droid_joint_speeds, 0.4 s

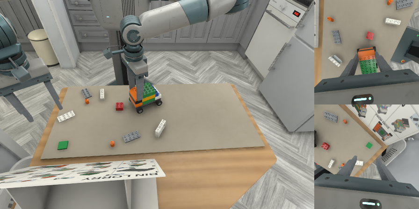R joints 101 33 -101 83 -80 87 16, 688 -218 159, 0 0 -100, 54 -84 0, 76. L joints 103 25 -108 109 -83 75 18, 546 69 99, 1 0 -100, -90 -43 0, 62. Torso joints 569. Base. Camera 1064 92 594, -67 9 -74, 8 100 5

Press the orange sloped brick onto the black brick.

[0.01, 0.01, 0.00, 0.01, 0.00, 0.00, 0.01, 0.40, 0.06, 0.01, 0.04, 0.01, 0.07, 0.05, -0.01, 0.59, -0.001, 0.000, 0.000, 0.000]
